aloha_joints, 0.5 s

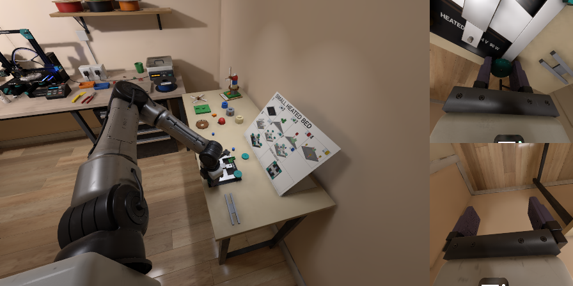R joints 69 38 -78 134 77 -101 92, 351 -120 938, 0 0 -100, -1 100 0, 94. L joints 18 96 -53 126 72 -59 -122, 290 466 838, 0 0 -100, 35 -94 0, 36. Torso joints 390. Base. Head 73 45. Camera 184 78 1462, 21 68 -70, 96 -29 0
[0.321, 1.673, -0.929, 2.206, 1.264, -1.029, -2.128, 0.39, 1.196, 0.670, -1.359, 2.334, 1.337, -1.754, 1.601, 1.00, 0.390, 0.000, 0.000, 0.000, 1.272, 0.780]

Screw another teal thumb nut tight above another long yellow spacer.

[0.314, 1.674, -0.924, 2.204, 1.263, -1.024, -2.270, 0.49, 1.196, 0.671, -1.359, 2.335, 1.338, -1.755, 1.602, 1.00, 0.389, 0.000, 0.000, 0.000, 1.271, 0.780]
